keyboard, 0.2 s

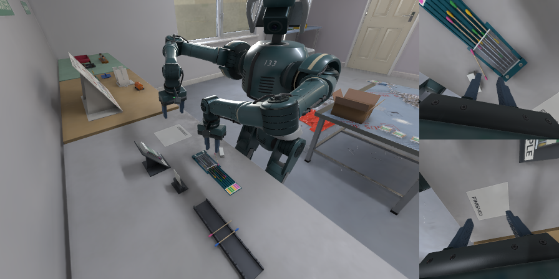R -185 403 786, -15 96 22, -83 0 -56, 72. L -8 511 646, 0 100 0, -89 -1 46, 35. Base. Camera 558, -2 58 81, 100 4 0

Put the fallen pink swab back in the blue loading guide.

L> d3 f2 w6 q14 x3
